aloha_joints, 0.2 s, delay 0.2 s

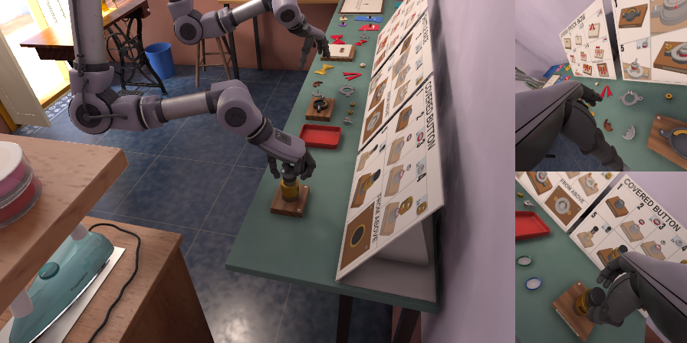R joints -18 14 113 10 -58 6, 387 -330 98, 0 0 -100, 100 0 0, 46, tips 15 16 124, 23 77 125, 5 77 126, -11 40 65, -27 37 59. L joints 3 -2 106 155 80 -142, 487 213 133, 0 0 -100, -77 -64 0, 96, tips 15 12 123, 26 -105 124, 5 -106 125, -16 -106 122, -40 -102 103. Torso joints 644. Base. Camera 390 -1017 696, -9 76 -65, 99 3 -10
[0.052, -0.032, 1.853, 2.706, 1.395, -2.486, 1.00, 0.015, 0.012, 0.123, 0.026, -0.105, 0.124, 0.005, -0.106, 0.125, -0.016, -0.106, 0.122, -0.040, -0.102, 0.103, -0.309, 0.241, 1.971, 0.167, -1.005, 0.108, 0.48, 0.015, 0.016, 0.124, 0.023, 0.077, 0.125, 0.005, 0.077, 0.126, -0.011, 0.040, 0.065, -0.027, 0.037, 0.059, 0.644, 0.000, 0.000, 0.000]

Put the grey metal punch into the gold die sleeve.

[0.052, -0.033, 1.853, 2.705, 1.395, -2.486, 1.00, 0.015, 0.012, 0.123, 0.026, -0.105, 0.124, 0.005, -0.106, 0.125, -0.016, -0.106, 0.122, -0.040, -0.102, 0.103, -0.317, 0.302, 2.138, 0.189, -1.157, 0.174, 0.48, 0.015, 0.016, 0.124, 0.023, 0.077, 0.125, 0.005, 0.077, 0.125, -0.011, 0.040, 0.066, -0.027, 0.037, 0.059, 0.644, 0.000, 0.000, 0.000]
